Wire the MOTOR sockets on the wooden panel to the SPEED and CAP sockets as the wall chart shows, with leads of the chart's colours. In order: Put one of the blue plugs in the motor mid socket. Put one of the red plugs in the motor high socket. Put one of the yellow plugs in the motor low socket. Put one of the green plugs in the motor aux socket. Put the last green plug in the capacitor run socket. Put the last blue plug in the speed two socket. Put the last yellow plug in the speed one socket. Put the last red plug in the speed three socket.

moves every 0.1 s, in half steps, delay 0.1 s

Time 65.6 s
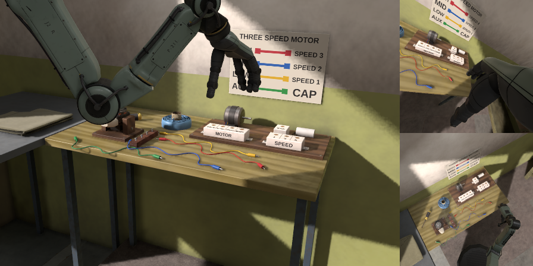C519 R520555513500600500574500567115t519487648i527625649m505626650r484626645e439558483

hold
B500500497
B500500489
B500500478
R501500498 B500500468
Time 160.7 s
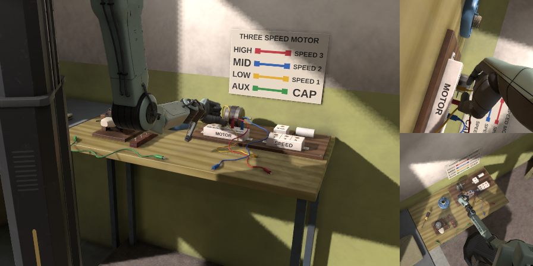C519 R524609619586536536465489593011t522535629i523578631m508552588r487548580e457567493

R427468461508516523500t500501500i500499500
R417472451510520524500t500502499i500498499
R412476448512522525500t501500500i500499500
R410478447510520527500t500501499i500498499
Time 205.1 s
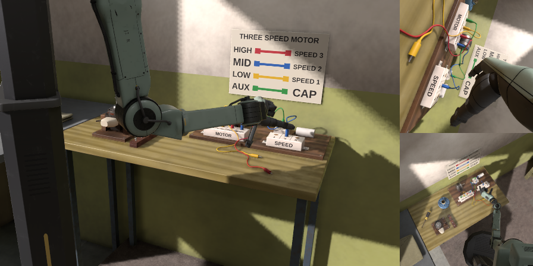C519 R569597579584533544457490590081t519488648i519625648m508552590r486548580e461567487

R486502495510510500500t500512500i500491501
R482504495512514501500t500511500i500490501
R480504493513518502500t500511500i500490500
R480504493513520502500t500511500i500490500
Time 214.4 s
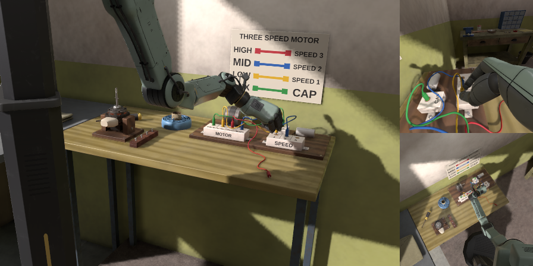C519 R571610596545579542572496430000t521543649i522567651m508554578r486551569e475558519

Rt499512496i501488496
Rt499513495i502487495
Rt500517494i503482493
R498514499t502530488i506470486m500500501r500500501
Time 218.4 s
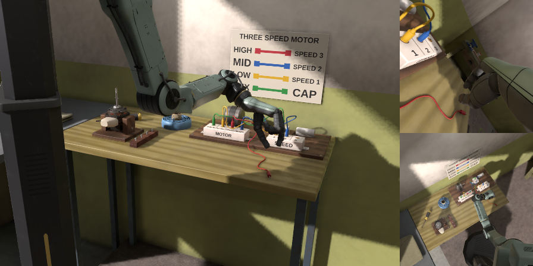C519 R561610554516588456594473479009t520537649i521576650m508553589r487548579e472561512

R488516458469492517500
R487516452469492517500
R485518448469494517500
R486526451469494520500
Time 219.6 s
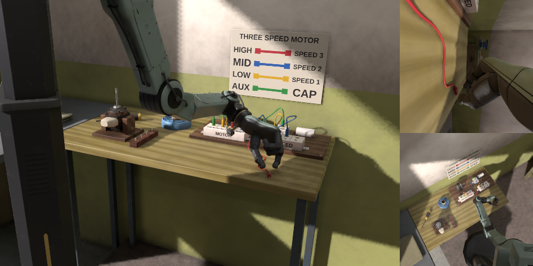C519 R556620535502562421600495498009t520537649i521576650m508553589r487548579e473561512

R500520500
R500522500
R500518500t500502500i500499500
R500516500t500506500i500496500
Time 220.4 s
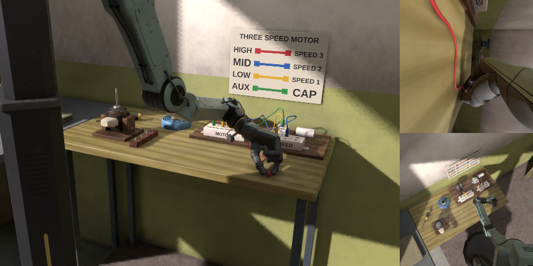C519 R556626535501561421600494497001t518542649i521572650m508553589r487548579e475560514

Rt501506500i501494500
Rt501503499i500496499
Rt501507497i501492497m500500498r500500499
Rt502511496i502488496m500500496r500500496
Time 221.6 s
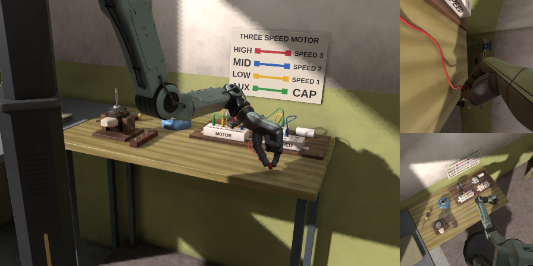C519 R557618536501573431600499501000t518545648i521569650m508553579r487549571e472562508

R533478543533490509500t502513496i502487496m500501497
R534480546535490510500t502509497i501491497r500501498
R533480543536490508500t502506498i501494498r500501499
R533480543536490508500m500500501r500501500
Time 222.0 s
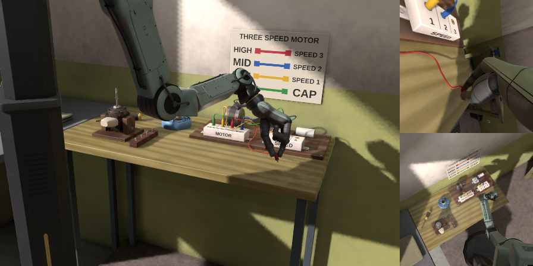C519 R564614547501588452600504509000t518545649i521569650m508554576r486551568e473563506

R533480543536490508500t502508498i501492498
R535482544536490508500t501507498i501493498r500500501
R535484544536490508500t501508498i501491497
R533482543536492508500t502510498i502490497
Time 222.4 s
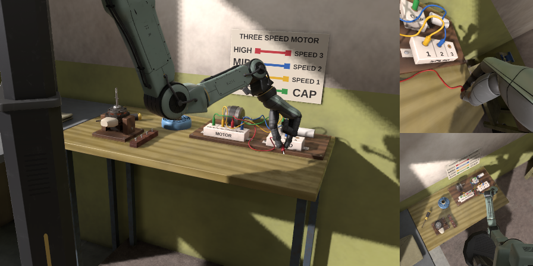C519 R571610557498597477598507518000t519545649i522569651m508554577r486551568e478561506

R534482541536492508500t502511497i502489497m500500499r500500499
R534484541536490508500t502513496i502488496
R533486543536490508500t502513495i502486495r500501499
R535486544536490508500
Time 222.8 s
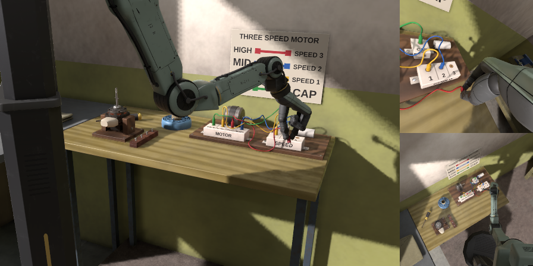C519 R579606568492600503596507526000t518546649i522569651m508554576r486551568e484559506

R535486544536490508500
R533486543536490508500
R533488543538492509500
R534490541538492509500
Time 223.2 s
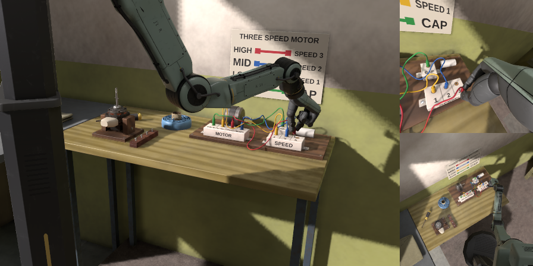C519 R586603579485595528593505536000t518545648i522568650m508554576r486552567e492556506

R531500536536490508500
R523514526534490507500
R512526514530492506500
R505528503521496505500
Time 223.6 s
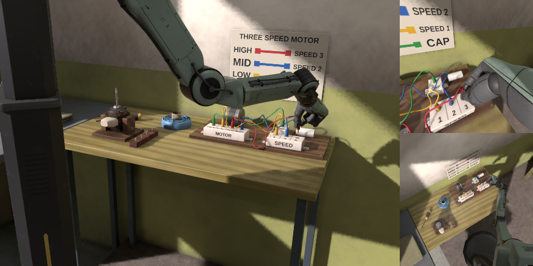C519 R592603587476583550590500543000t518545648i522568650m508554576r486552567e501551506

R501520498513500502500
R498510499504500501500
Rt503512496i501489496m500500499
R499500502500500500500t503508498i501493498
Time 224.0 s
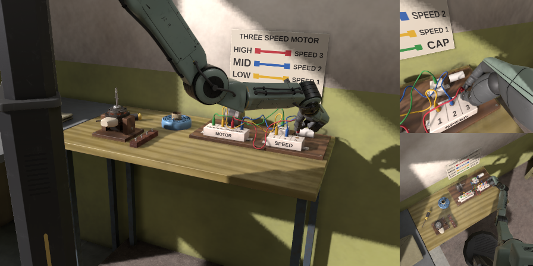C519 R592606587474578556590498544000t518545648i522568650m508554576r486552567e503550505

Rt503506498i501495498m500500501
Rr500499501
Rm500499502r500499502
R500506497
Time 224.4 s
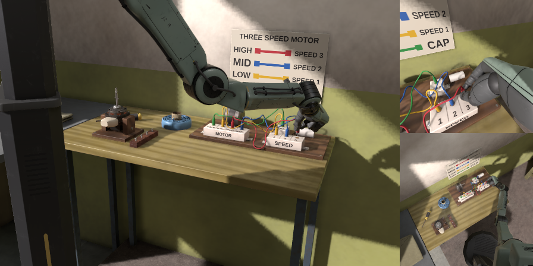C519 R592606588474578557590498544000t519545648i522569650m508554577r487551568e503550505

R498512496
R500514497
R500512497
R500512500
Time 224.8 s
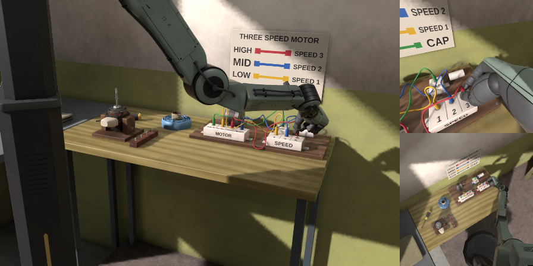C519 R592609587474578556590498544000t520545648i522569650m508553578r486551569e504550505

R497514500
R497512500t500508498i501492498m500500501
R497510500499500502500t499509498i501491498m500501500
Rt499510497i501490497m500501499r500500499
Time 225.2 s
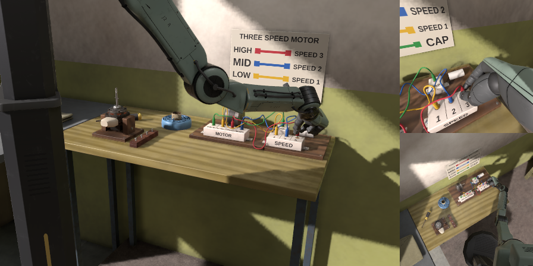C519 R592609587475578557590497544000t521545648i522569650m508553578r486551569e504550505

Rt500512496i502489496m500501498
Rt500515495i502486495m500500499
R496514499t502526489i505475489m500499501
R496518499t504539481i507462480
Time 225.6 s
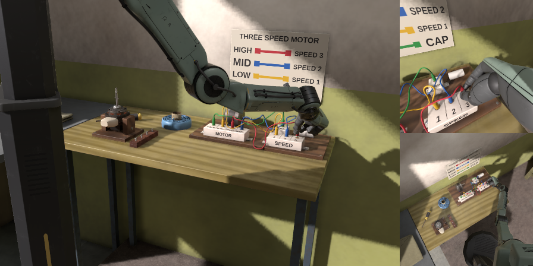C519 R592609587474578557590498544000t520545648i522568650m508554577r487551568e504550505

R496520499t504540480i508461479m500500499
R494520501
R492522501i508462479r500501499
R492526501
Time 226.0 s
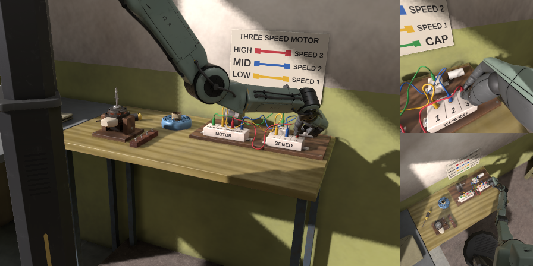C519 R592611587475578557590497543000t520547648i522567650m508554576r487551568e504550505

R492530501
R492534501
R489536502
R488540504
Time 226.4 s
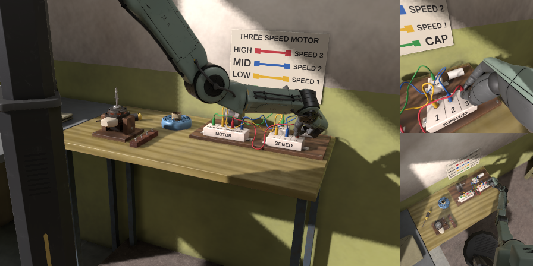C519 R592612587475578558590497543000t520548648i522567650m508554576r486552568e505549505

R486536502
R485540504
R484542506
hold
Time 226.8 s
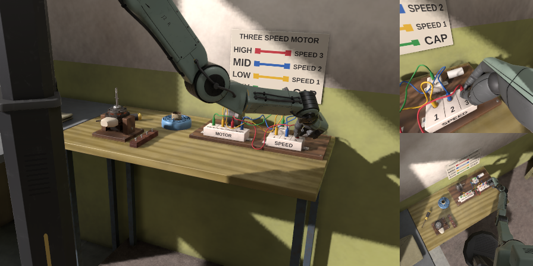C519 R592612587476577558590496543000t521548648i522567650m508554576r486552568e505549505

hold
R487532505t502524490i504475489
R489524505t500504499i501496499
R492516504t500499500i499500500
R495506504
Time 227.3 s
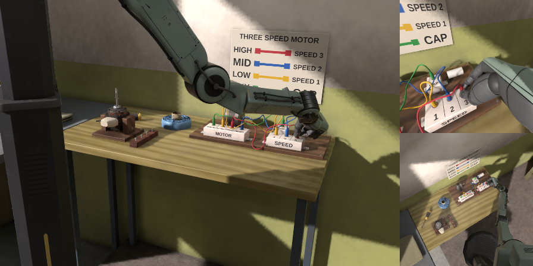C519 R592612586475578558590497543000t523547648i525569650m508554576r486552568e505549505

R501498496t499499499i499500499
R506488485t499499500
R512478476t499496500i499502499
R514470470m500500502r500498504
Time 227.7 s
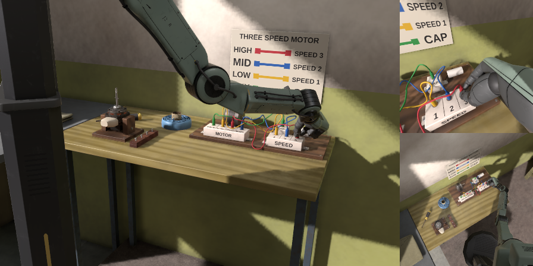C519 R592611585474578557590498544000t521546648i522570650m508554576r486552568e504550504

R514462459t499493500i499506500m500499508r500497507
R511454446t499496501i499503501m500500506r500497508
R499448436t499494501i499506501m500500504r500499507
R484446425t499492500i499507500m500498505r500500505
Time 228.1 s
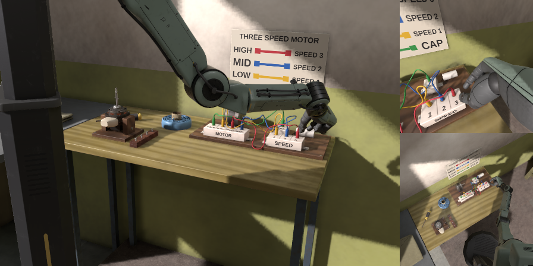C519 R595603576474578556590498544006t520539648i521575650m508553582r487549574e504551500

R475444421t500490500i499510500m500498505r500500503
R472444422t500488500i499511500m500499504
R474446423t500489500i499510500m500501503r500500501
R476450427i500505500
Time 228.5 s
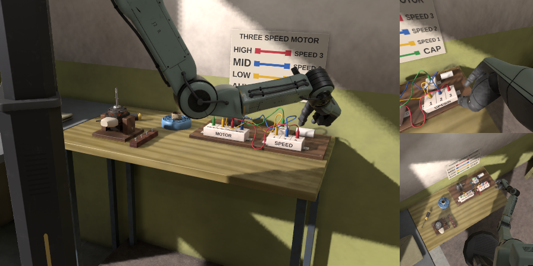C519 R591591559475579557590498543021t520529649i520586650m508551587r487549579e496557492

R480460442
R484472460
R492486480
hold
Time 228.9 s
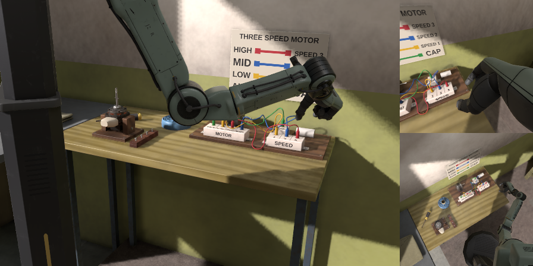C519 R586582546475578557590498543031t519522649i520591650m508552589r487549580e492559487

hold
R502500501
hold
hold
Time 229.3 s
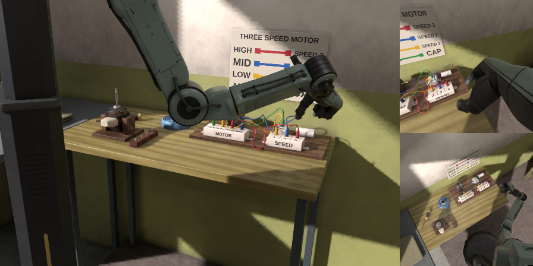C519 R586581546474578556590498544031t519522649i520591650m508552589r487549580e492559487

hold
hold
hold
hold
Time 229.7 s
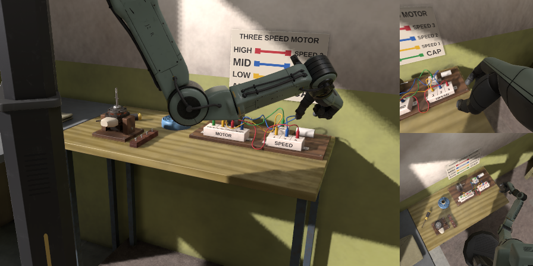C519 R586581546474578556590498544031t519521649i520591650m508552589r487549580e492559487

hold
hold
hold
hold
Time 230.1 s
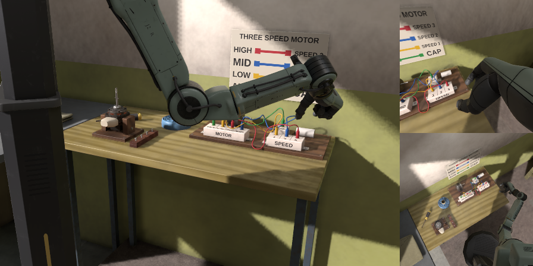C519 R586581545474578557590498544031t519522649i520591650m508552589r487549580e492559487

done
